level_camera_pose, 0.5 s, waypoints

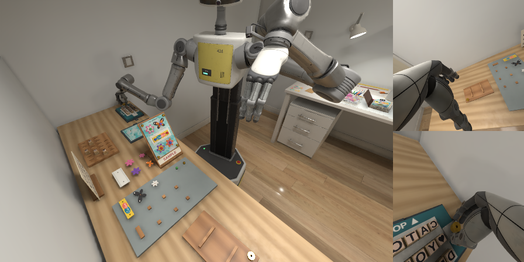R -641 659 1222, 1 100 1, -94 1 34, 32, tips 15 27 134, 26 75 136, 7 74 135, -11 43 71. L 149 239 406, 0 100 0, 52 0 85, 104, tips 9 10 133, 25 -112 135, 7 -113 135, -11 -113 131. Base. Camera 712, -3 63 78, 100 4 0
R340665555501600501406501534032t500500500i500500500m500500500r500500500 L537560352500600500552500585104t500500500i500500500m500500500r500500500 B500500500

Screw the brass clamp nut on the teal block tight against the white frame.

R340665556500600500420500440016t501509500i500492499m500492500 L537559352500600500552500585104
